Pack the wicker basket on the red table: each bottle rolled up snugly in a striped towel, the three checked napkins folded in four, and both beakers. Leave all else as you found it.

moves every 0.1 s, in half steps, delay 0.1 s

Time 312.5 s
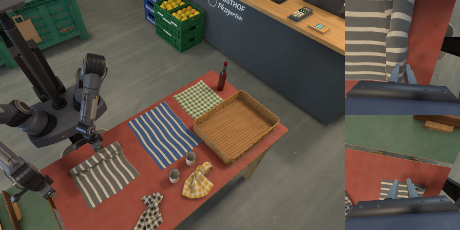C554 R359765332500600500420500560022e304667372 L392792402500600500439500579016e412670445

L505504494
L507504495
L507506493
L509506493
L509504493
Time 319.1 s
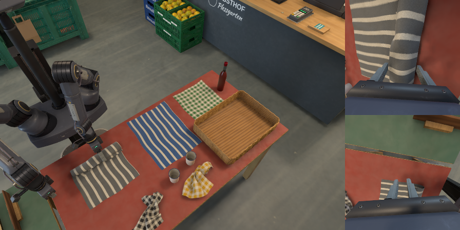C554 R359765332500600500420500560022e304667372 L395800396523593470443537573078e383669433

L500500502500500500460
L500500502500500500460
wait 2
L500498502498500500490
L500498502498500500490
L502498502500500500490
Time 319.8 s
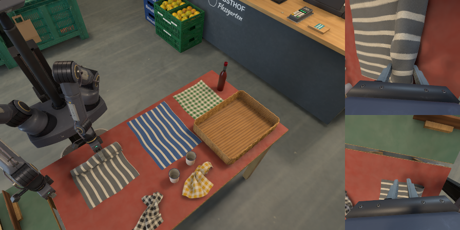C554 R359765332500600500420500560022e304667372 L395800396523593470443538573055e384669433

L502500502500500500490
L500500502500502500490
L500500502500500500490
L500500502500500500490
L500498502500500500490
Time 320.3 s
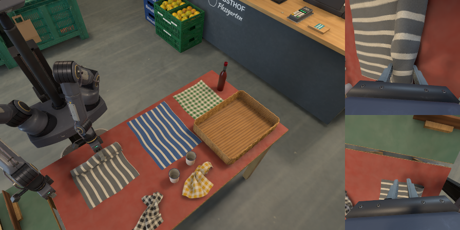C554 R359765332500600500420500560022e304667372 L395800396523593470443538573052e384669433

hold
hold
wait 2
L501504510508500503500e438502493
L499500508511500507500e372508490
L496500504511500509500e323538484
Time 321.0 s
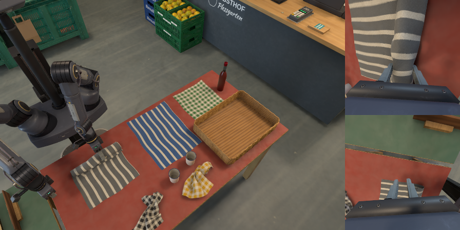C554 R359765332500600500420500560022e304667372 L395800397521594474442534575051e371670432

L499490494509500509500e313562485
L499486492509502507500e386552491
L503488494513500510500
L504494498517500514500
L504494498520500516500
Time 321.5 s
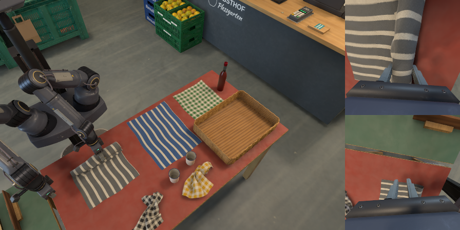C554 R359765332500600500420500560022e304667372 L395799396510598486440517578051e345681427

L504494496522500517500
L504490496520500516500
L506492499520500516500
L504494498522500517500
L504496496522500517500e524538468
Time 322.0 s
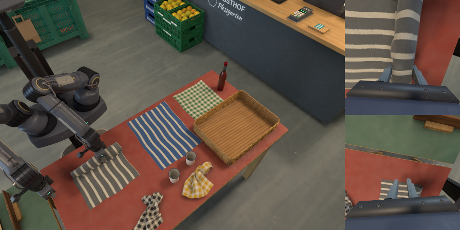C554 R359765332500600500420500560022e304667372 L396798395496600506439493579051e349686422

L504496496522500517500
L502498498522500517500
L502498498520500518500
L504498498520500518500
L504498498522500517500
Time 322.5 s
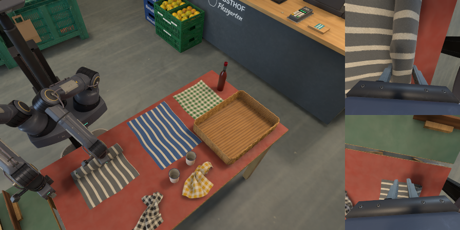C554 R359765332500600500420500560022e304667372 L397798393477593530443463573051e361698412

L504498496522500517500
L504496496520500516500
L502496498515500512500
L500498502509500507500
hold
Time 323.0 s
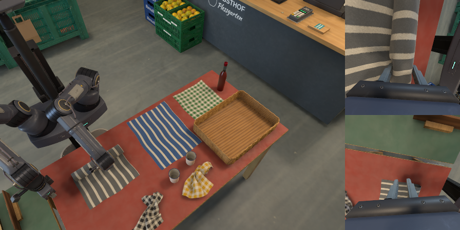C554 R359765332500600500420500560022e304667372 L398798392465582546450442565051e370706408

L502496502500498502500
hold
hold
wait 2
L502496500
L502498496
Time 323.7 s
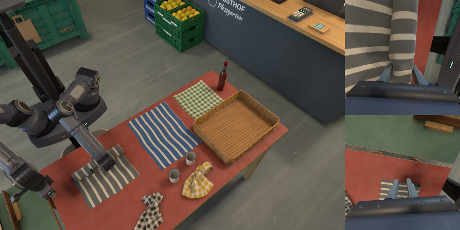C554 R359765332500600500420500560022e304667372 L398798392464581546450441564051e371706408

L505498494
L505498494500502502500
L504500496
hold
L502500500
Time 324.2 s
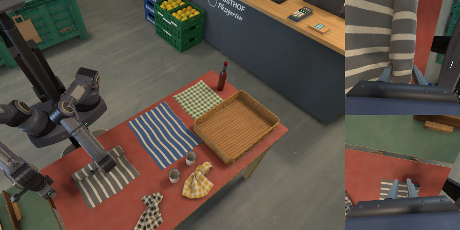C554 R359765332500600500420500560022e304667372 L399799391464581547451441564051e372707407

hold
hold
L500496502500500500500
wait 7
L500498502500500500510
L500498502500500500507
hold
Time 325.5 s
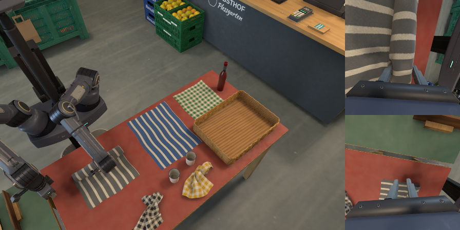C554 R359765332500600500420500560022e304667372 L399798391464580547451441564059e372707407

hold
hold
hold
hold
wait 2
L502500500
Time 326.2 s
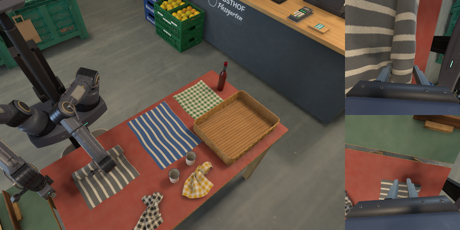C554 R359765332500600500420500560022e304667372 L399798391464580547451441564059e372707407

L504498498498500500500
L506492497
L509488495
L507488495
L504490496
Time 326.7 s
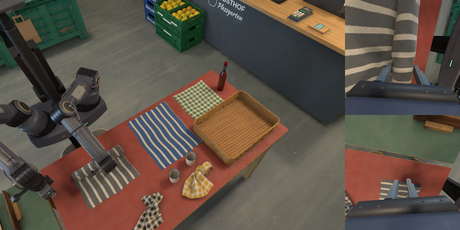C554 R359765332500600500420500560022e304667372 L401797389464581547451441564058e374707407

L502494500
hold
hold
hold
hold
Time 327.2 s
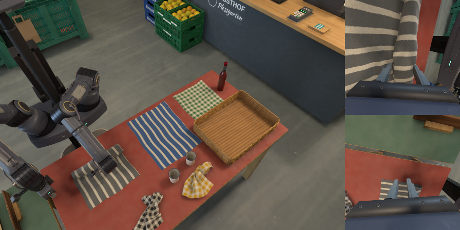C554 R359765332500600500420500560022e304667372 L401796389464581547451441564058e374707407

L500498504494500495520
L498500504487500490500
L496500504481500486500
L497500506476500483500
L497500506474498481500
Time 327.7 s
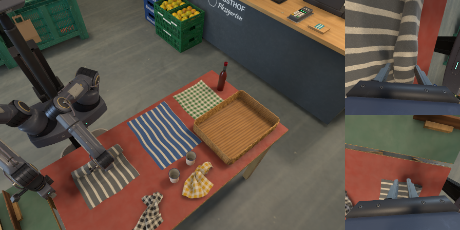C554 R359765332500600500420500560022e304667372 L400796389471588538446452569073e369702409

L497498506472500479500
L497498506472500479500
L497498506474500479500
L500498504474500479500
L500496504472500479500
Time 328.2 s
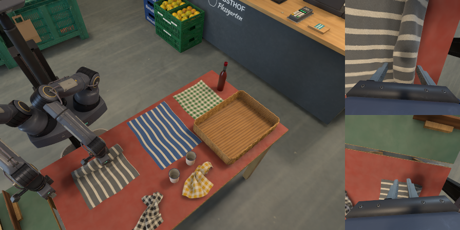C554 R359765332500600500420500560022e304667372 L400796390491599511439485578078e353690418

L497496506472500479500
L497496506474500479500
L497496506474500479500
L497494506474500481500
L498494504480500484500
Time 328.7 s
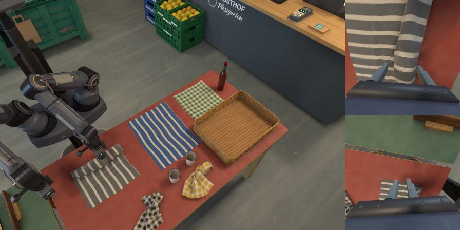C554 R359765332500600500420500560022e304667372 L399795391511598486440518578078e345682427

L500496504487498488500
L500498504492500495500
hold
L502500502500500500500
hold
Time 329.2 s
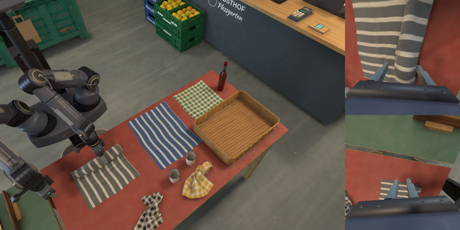C554 R359765332500600500420500560022e304667372 L399795391516597480440526576078e344680429

L500498502498500500497
L495498506492500495500
L493500509489500491500
L493502511487500488500
L495504511487500490500e509488507
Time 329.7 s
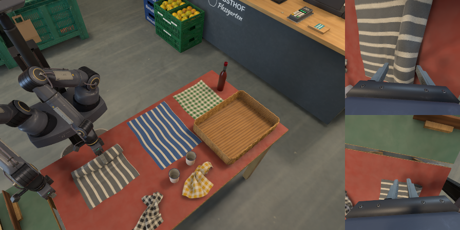C554 R359765332500600500420500560022e304667372 L398795392521594473442534574075e346676432

L499508510489500491500e486510498
L502514504
L504518498498500498500
L505516494
L504508498
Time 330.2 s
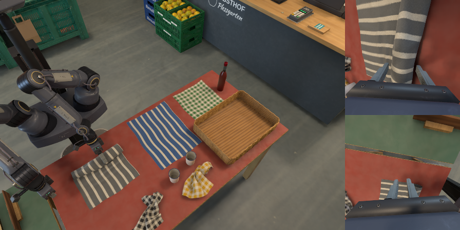C554 R359765332500600500420500560022e304667372 L398799392525591468444541572075e342681429

L502502502
hold
hold
L500500502500500500460
L500500502500500500460
L500498502500500500460
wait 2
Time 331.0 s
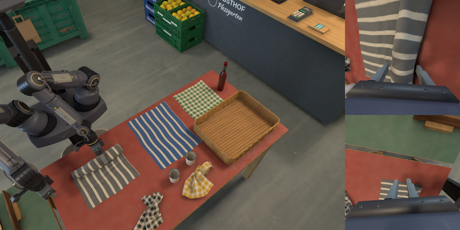C554 R359765332500600500420500560022e304667372 L398800392525591469444540572073e342682429

L502500502498500500460
L502500502498500500490
L500500504500500500490
L500500502500500500490
L500500502500500500490
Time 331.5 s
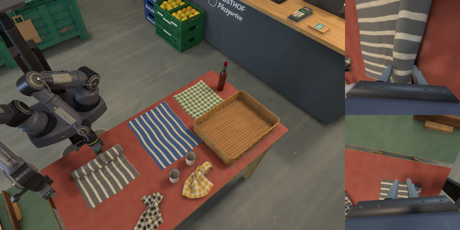C554 R359765332500600500420500560022e304667372 L398800392526591468444541572051e341682429

hold
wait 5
L499498506505500507500e536480498
L500494504511500509500e566462501
L502492498513500512500
L502492498513500513500
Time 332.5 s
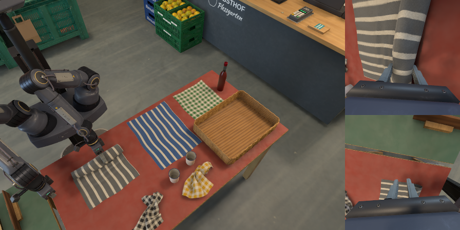C554 R359765332500600500420500560022e304667372 L398799392521594473442534574051e351677429

L502492498517500514500e489516489
L502494498521502514500e488526483
L504494498522500517500
L504496498522500517500
L504496498522500517500
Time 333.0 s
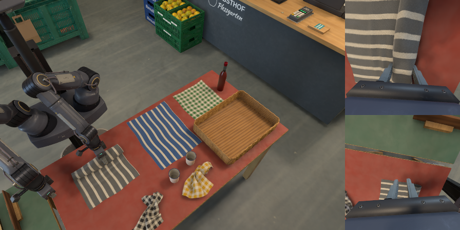C554 R359765332500600500420500560022e304667372 L399799392505600493439509579051e350684423

L504494498522500519500
L504496498522500519500
L504496496522500517500
L504498498522500519500
L504500498522500519500
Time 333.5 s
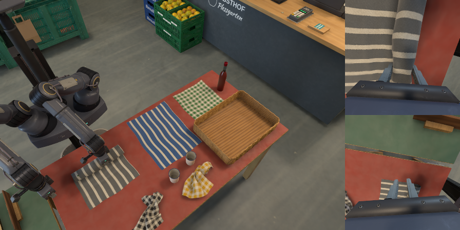C554 R359765332500600500420500560022e304667372 L400798390488598516440481578051e359691416

L502502498524500519500
L502502498524500519500
L502504498522500519500
L502504498522500519500
L502504500520500516500
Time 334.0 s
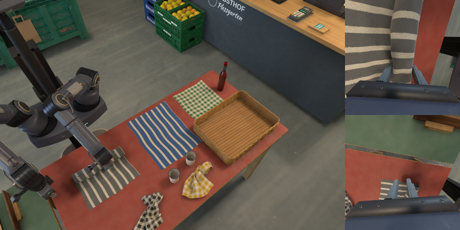C554 R359765332500600500420500560022e304667372 L401798389471588537446453569051e371702409

L502504500515500514500
L500504502509500509500
hold
L500504504500500500500
hold
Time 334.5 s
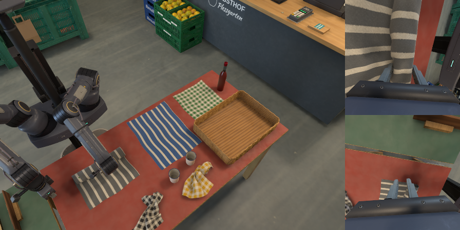C554 R359765332500600500420500560022e304667372 L402798388464581547450441564051e376707407

hold
L500498502
hold
hold
hold
L500498502
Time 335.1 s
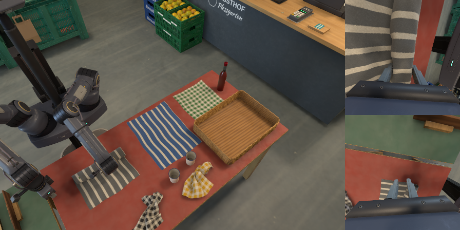C554 R359765332500600500420500560022e304667372 L402798388464581546450441564051e376707407

hold
hold
hold
L500500504500500500510
L500500504500500500507
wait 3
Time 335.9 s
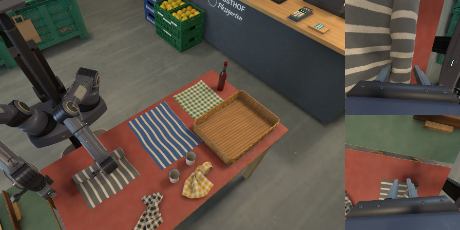C554 R359765332500600500420500560022e304667372 L402798388464581546450441564060e376707407

hold
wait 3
L500500500
L502494496
L505488494
L506486497
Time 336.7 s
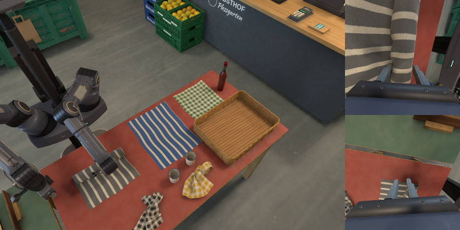C554 R359765332500600500420500560022e304667372 L402797387464581546450441564058e377707407

L504490498
L502494500
hold
hold
hold
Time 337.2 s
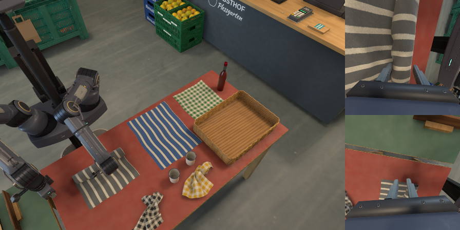C554 R359765332500600500420500560022e304667372 L403795387464581546450441564058e377707408

L500500502494500497518
L500500504489500493500
L497500506481500486500
L495500506476500481500
L497500506474500479500
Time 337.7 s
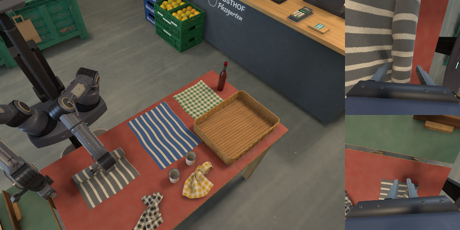C554 R359765332500600500420500560022e304667372 L402796387472589535445455570076e370700410

L497500506472500479500
L497498506472500479500
L498498504474500479500
L498498504474500481500
L499498506472500479500
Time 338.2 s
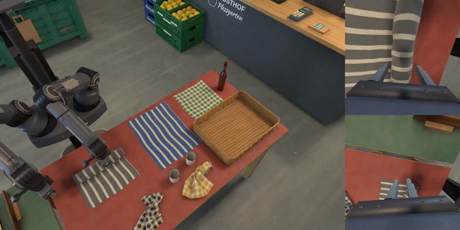C554 R359765332500600500420500560022e304667372 L401796388491599511439486578076e357689418

L499496506474500479500
L497496506474500479500
L498496504474500481500
L497496506474502481500
L497496506480500484500
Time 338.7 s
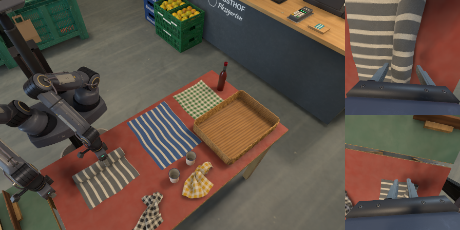C554 R359765332500600500420500560022e304667372 L401796389508599488439514578076e350683424

L500496504487500488500
L500496502493500493500
L500498502
hold
hold
L500500502492500497500
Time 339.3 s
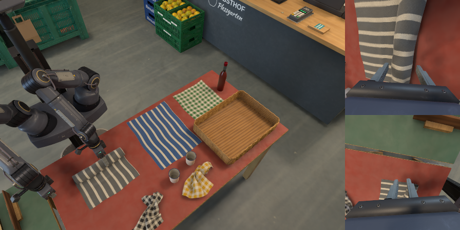C554 R359765332500600500420500560022e304667372 L401795389516597480441526576076e349679428

L502498500487500492500
L502498500489500491500
L502500502491500493500
L501512506492500495500e588472504
L499516508494500495500e656466507
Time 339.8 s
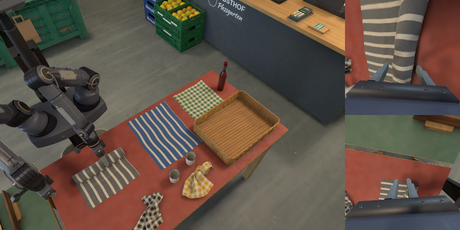C554 R359765332500600500420500560022e304668372 L401796389522593471443536574076e361672430

L504500500493500493500e673472521
L509496495493500493500e617496513
L505508491494500497500e561512497
L501516492
L502512496
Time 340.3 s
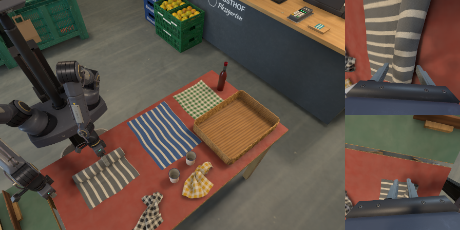C554 R359765332500600500420500560022e304667372 L402798388526591467444542572076e387670433

L502504500
hold
hold
L500500502500500500460
L500500502500500500460
L500498502500500500460
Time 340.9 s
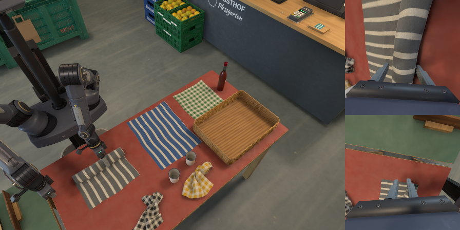C554 R359765332500600500420500560022e304667372 L402800387525591467444542572076e389672431

L500498502498500500460
L500498502498500500460
L500500504500500500490
L500500504500500500490
L500500502500500500490
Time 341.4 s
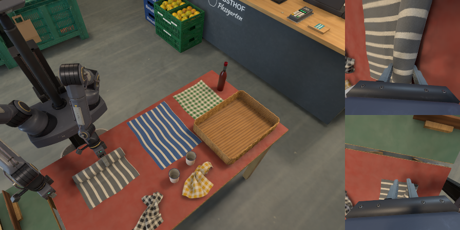C554 R359765332500600500420500560022e304667372 L402799387526591466444542571051e390672431

hold
hold
hold
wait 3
L501500510508498503500e478496498
L500496504511498507500e472494501
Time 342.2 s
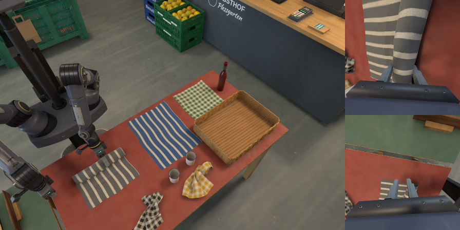C554 R359765332500600500420500560022e304667372 L403799388525592469444540572051e388671431

L498492496513500512500
L500492496517500512500
L504494500519500514500
L502494500520502518500
L502494498522502519500
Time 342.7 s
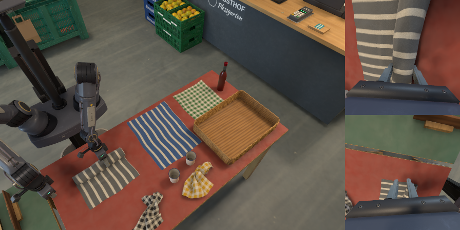C554 R359765332500600500420500560022e304668372 L403799387512598485439519577051e409676437

L502496498522500519500
L502496498522500519500
L502494496522500517500
L502494496524500517500
L502496498522500519500
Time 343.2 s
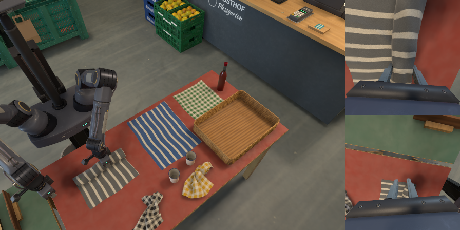C554 R359765332500600500420500560022e304667372 L404798386494599509439489578051e422687436

L502494498522500519500
L502494498522500519500
L502496496524500519500
L504498496524500519500
L502498496522500517500
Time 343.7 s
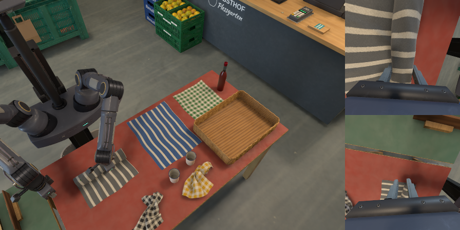C554 R359765332500600500420500560022e304667372 L404798384477593529443463573051e427697432

L502500498522500517500
L502500498520500516500
L502500498517500512500
L502500500509500507500
hold
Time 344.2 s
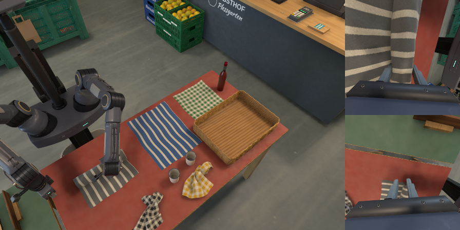C554 R359765332500600500420500560022e304667372 L405798383464581546450441564051e426712425

hold
hold
L500496502
hold
hold
hold
L500496502
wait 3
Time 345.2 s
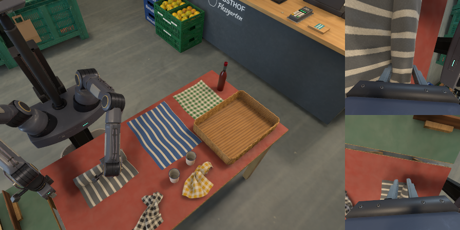C554 R359765332500600500420500560022e304667372 L405798383464581546450442564051e426711425

hold
L500500502500500500510
L500500502500500500507
L500498502
hold
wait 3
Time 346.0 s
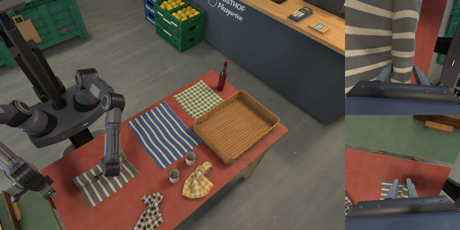C554 R359765332500600500420500560022e304667372 L405798383464581546450441564058e426712425

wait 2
L502498500
L504492496502500500500
L505486494
L505486494
L502490496
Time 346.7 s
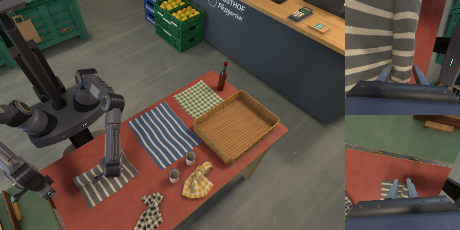C554 R359765332500600500420500560022e304667372 L406796382463580547450441563058e426712424

hold
L500498502
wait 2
L500500504494502495518
L498500504487502490500
L498500504479500486500
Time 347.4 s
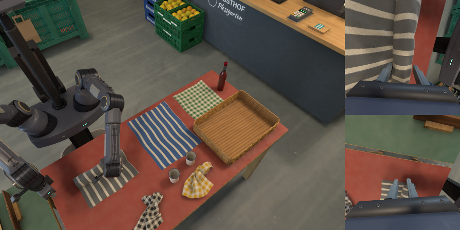C554 R359765332500600500420500560022e304667372 L407796382466583545449444565058e426709425

L498500504476500481500
L500500504472500479500
L498500504472500479500
L498498504472500481500
L500498504472500479500
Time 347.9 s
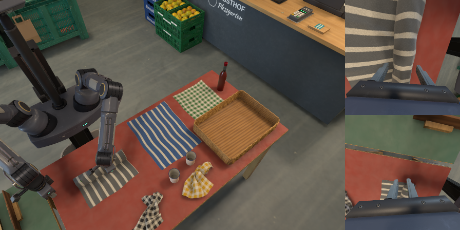C554 R359765332500600500420500560022e304667372 L406796382480595526442468575076e426696432

L500498504472500479500
L498496504472500479500
L498496504474500479500
L498496504474500479500
L500496504472500479500
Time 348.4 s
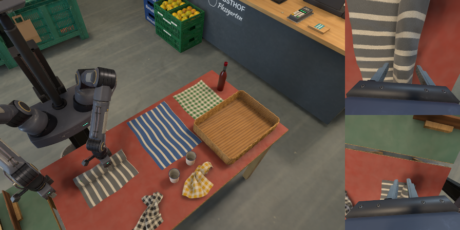C554 R359765332500600500420500560022e304668372 L406796383502600497439504579076e417680438

L500496504474500481500
L498496504480500484500
L498496504485500488500
hold
L500498502
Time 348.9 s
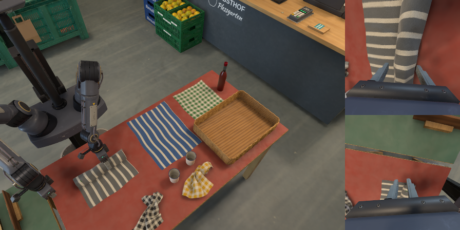C554 R359765332500600500420500560022e304668372 L405795383517596478441527576076e404672437

hold
hold
L500498502492500495500
L500500502487500490500
L498502502485500488500e416488478
